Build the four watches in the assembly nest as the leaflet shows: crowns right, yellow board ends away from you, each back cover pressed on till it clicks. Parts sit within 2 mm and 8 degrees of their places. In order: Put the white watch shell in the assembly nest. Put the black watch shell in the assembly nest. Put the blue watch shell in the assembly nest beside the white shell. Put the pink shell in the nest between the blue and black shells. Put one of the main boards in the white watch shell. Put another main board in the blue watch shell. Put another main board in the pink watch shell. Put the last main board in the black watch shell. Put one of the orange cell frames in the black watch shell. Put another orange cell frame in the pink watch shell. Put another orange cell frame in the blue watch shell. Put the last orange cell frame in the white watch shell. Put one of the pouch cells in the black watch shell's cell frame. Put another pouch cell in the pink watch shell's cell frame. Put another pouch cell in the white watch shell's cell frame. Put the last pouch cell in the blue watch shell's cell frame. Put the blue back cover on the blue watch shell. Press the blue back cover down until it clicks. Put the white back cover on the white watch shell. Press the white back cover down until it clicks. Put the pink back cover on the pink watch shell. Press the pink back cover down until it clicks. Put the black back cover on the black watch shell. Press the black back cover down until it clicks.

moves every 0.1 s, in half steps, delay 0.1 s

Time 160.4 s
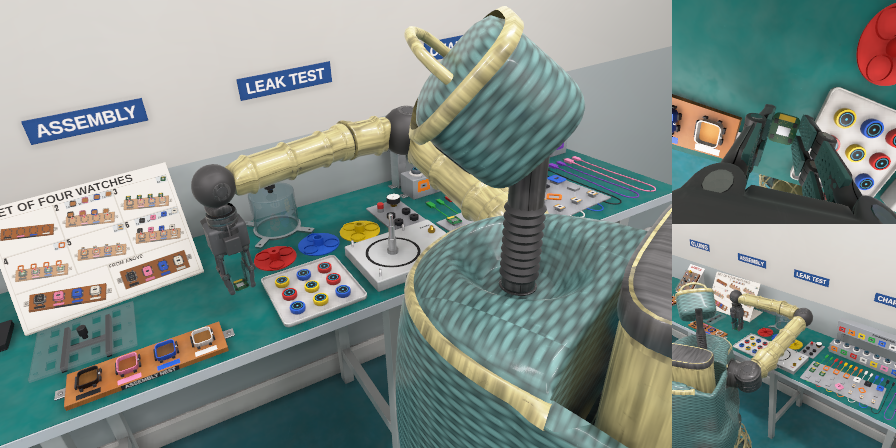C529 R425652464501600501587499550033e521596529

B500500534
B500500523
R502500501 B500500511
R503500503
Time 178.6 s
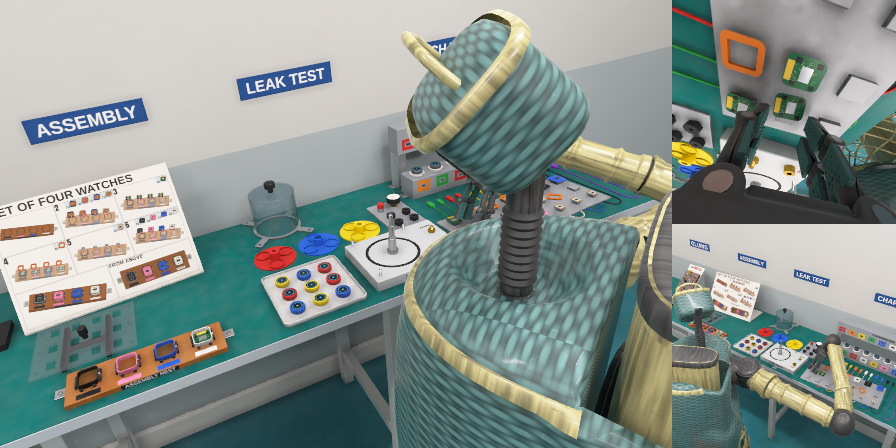C529 R573659527466592481547499412048e690637476

R499510497508486493500
R501514498508490493500
R501516498506494496500e501492498
R501512498
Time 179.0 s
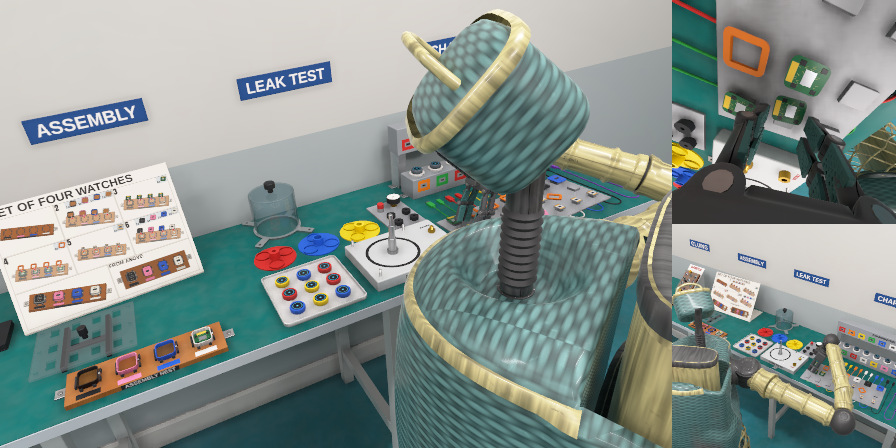C529 R573662527471594483553501415048e689636476

R500506500
R498502499
hold
hold
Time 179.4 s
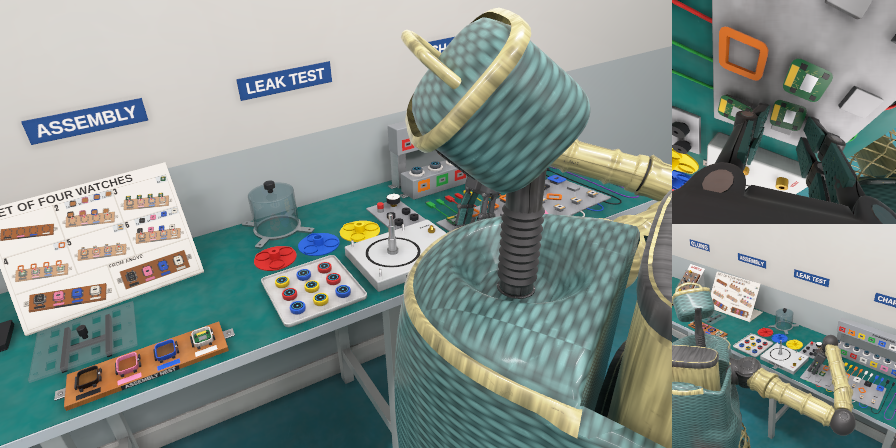C529 R573663527471594483554501416048e690636476

R500498500500500500489
hold
hold
hold
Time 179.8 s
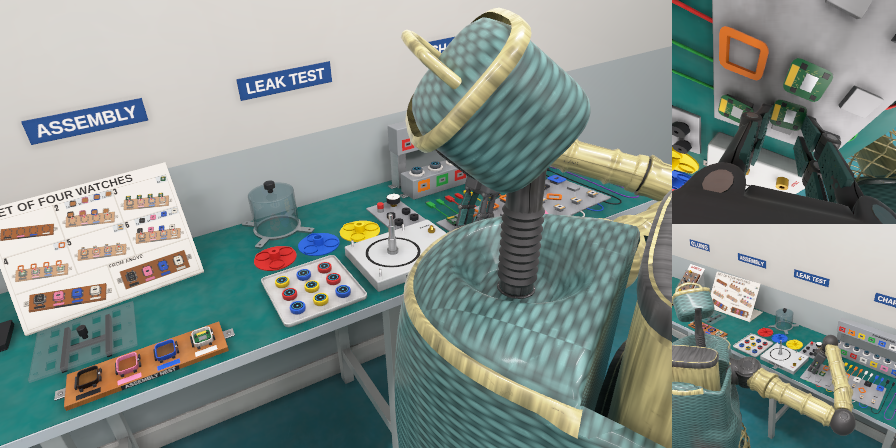C529 R573663527471594483554501416040e690636476

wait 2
R492486499
R480470500
R455452502501500498500
R430444504502502496500
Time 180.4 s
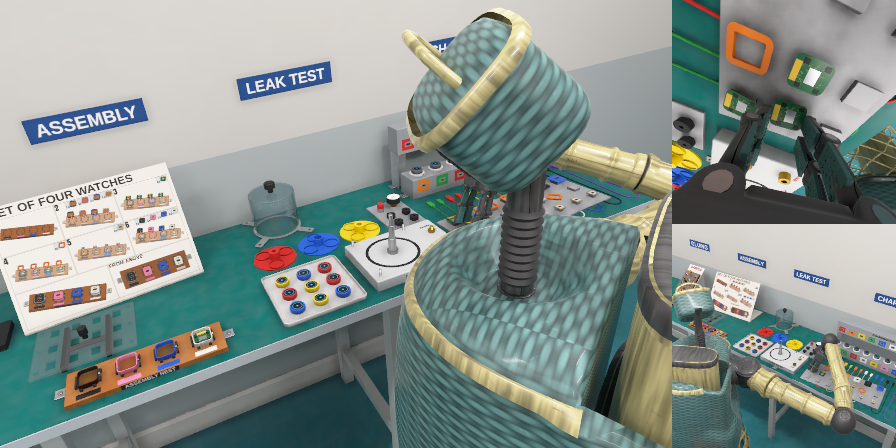C529 R571659527471594483554501416040e686635482

R402454504502502495500
R381470502502502496500
R369486499502502496500
R365496494502504496500
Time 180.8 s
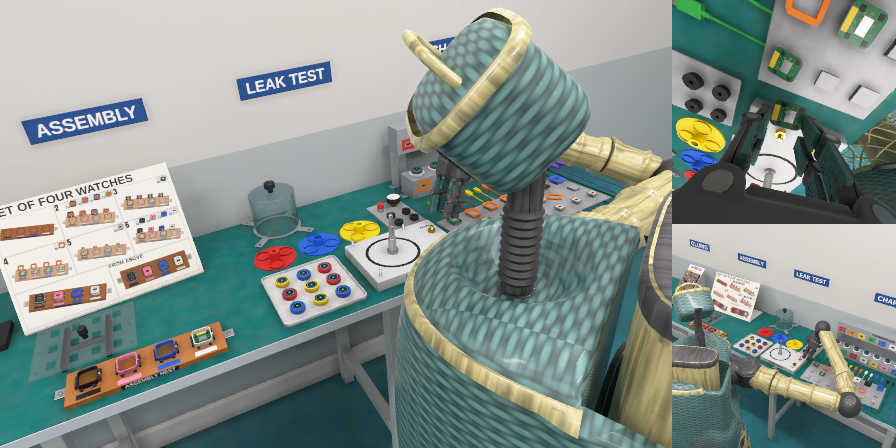C529 R545650528475596485552500415040e669629506

R363500489502504495500
R364500485
R364502481503502497500
R368502476504504495500
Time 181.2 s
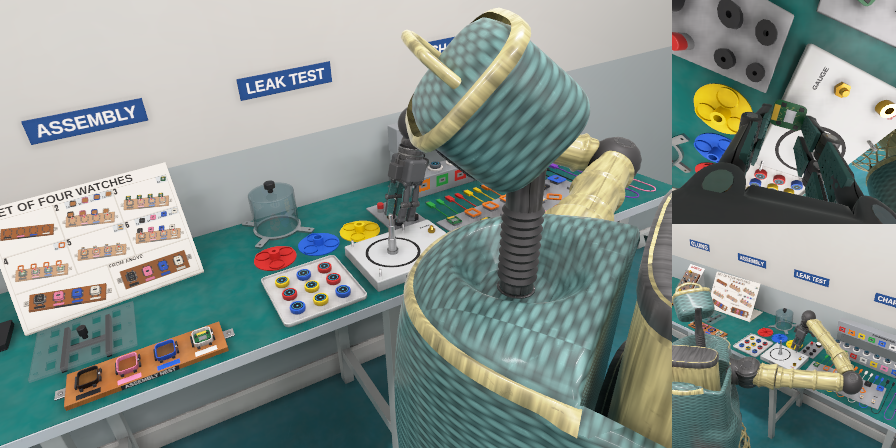C529 R519650526479597486551499414040e643623527

R371502471502504495500e365482571
R373502465502502496500
R377502461503502497500
R381500458503504497500
